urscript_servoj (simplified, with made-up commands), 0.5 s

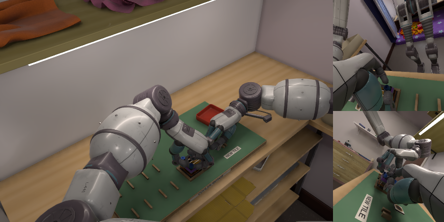R joints 53 46 -51 90 130 -56 -87, 620 -93 24, -1 61 -79, 1 79 61, 0, tips 45 96 117, 40 136 150, 8 50 80. L joints 85 33 -80 94 106 -83 -85, 585 28 63, 0 0 -100, 78 63 0, 10, tips 24 -37 133, 26 -80 135, 9 -54 93. Torso joints 502. Base. Camera 135 471 799, 61 -48 -63, -64 -77 -3
right: servoj([0.9257, 0.7953, -0.8921, 1.5689, 2.2646, -0.9809, -1.5240])
right: rq_move(255)
right: set_thumb([0.045, 0.096, 0.117])
right: set_index([0.040, 0.136, 0.150])
right: set_middle([0.008, 0.050, 0.080])
left: servoj([1.4882, 0.5820, -1.4029, 1.6331, 1.8522, -1.4418, -1.4906])
left: rq_move(233)
left: set_thumb([0.024, -0.037, 0.133])
left: set_index([0.026, -0.080, 0.135])
left: set_middle([0.009, -0.054, 0.093])
set_torso([0.502])
set_base([0.000, 0.000, 0.0000])

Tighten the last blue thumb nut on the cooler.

right: servoj([0.9411, 0.8002, -0.9168, 1.5747, 2.2202, -0.9643, -1.5025])
right: set_thumb([0.045, 0.096, 0.118])
right: set_index([0.037, 0.111, 0.156])
right: set_middle([0.007, 0.050, 0.080])
left: servoj([1.4904, 0.6549, -1.3730, 1.7089, 1.8274, -1.2802, -1.2151])
left: rq_move(232)
left: set_index([0.026, -0.081, 0.136])
set_torso([0.501])
set_base([0.000, 0.000, -0.0001])
